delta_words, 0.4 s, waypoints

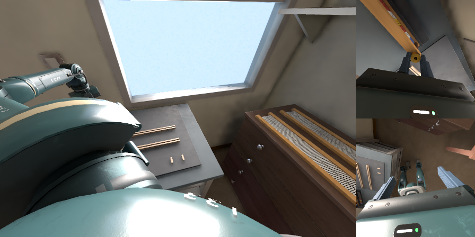R 363 76 56, 0 100 0, 68 0 -73, 110. L -455 398 510, -1 100 0, 62 0 78, 24. Base. Head 47 42. Camera 549, 0 67 74, 100 0 0

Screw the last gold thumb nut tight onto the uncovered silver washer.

R right 0 L right 0 cw 34 open 10 B500500500
